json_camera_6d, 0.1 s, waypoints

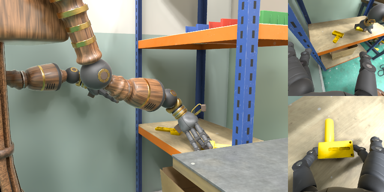R 245 185 1060, 65 75 -11, -29 12 -95, 90, tips 0 -56 145, 23 91 138, 0 51 147, -23 95 136. L -123 7 1284, 90 44 6, -2 17 -98, 126, tips 0 76 145, 23 -103 129, 0 -74 147, -23 -103 129. Camera 873, 0 -99 -14
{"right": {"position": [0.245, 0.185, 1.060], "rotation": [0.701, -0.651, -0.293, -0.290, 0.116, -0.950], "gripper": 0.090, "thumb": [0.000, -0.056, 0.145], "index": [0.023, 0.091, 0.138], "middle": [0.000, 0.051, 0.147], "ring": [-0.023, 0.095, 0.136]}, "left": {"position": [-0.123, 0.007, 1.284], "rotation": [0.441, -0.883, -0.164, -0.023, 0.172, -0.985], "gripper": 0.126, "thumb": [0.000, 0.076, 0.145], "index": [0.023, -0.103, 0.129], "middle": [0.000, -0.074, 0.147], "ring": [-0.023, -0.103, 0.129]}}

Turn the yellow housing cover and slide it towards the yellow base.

{"right": {"position": [0.246, 0.185, 1.062], "rotation": [0.703, -0.648, -0.292, -0.283, 0.121, -0.951], "gripper": 0.075, "thumb": [0.000, -0.043, 0.145], "index": [0.023, 0.085, 0.142], "middle": [0.000, 0.031, 0.146], "ring": [-0.023, 0.089, 0.140]}, "left": {"position": [-0.124, 0.007, 1.285], "rotation": [0.436, -0.884, -0.170, -0.028, 0.175, -0.984], "gripper": 0.126, "thumb": [0.000, 0.076, 0.145], "index": [0.023, -0.102, 0.130], "middle": [0.000, -0.074, 0.147], "ring": [-0.023, -0.102, 0.130]}}
